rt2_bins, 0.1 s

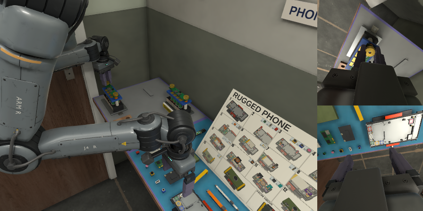R 240 -330 926, 0 0 -100, 0 -100 0, 94. L 264 347 915, 0 0 -100, 93 37 0, 23. Base. Camera 1 -640 1497, 40 69 -60, 86 -51 -2

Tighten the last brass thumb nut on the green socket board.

0 128 128 128 128 128 128 0 128 128 128 127 128 87 218 128 128 128
